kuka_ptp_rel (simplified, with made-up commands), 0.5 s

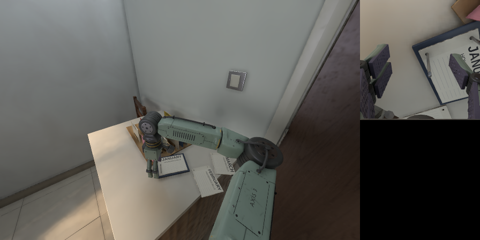R joints 32 98 -77 119 102 -95 -5, 594 201 79, 2 3 -100, 100 5 2, 79. Torso joints 617. Base. Camera 245 18 552, 85 17 -50, 20 -98 0

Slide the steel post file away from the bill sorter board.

PTP_REL {A1 3.41, A2 0.19, A3 3.80, A4 -4.87, A5 0.58, A6 -4.04, A7 -17.32}
GRIP(113.8)
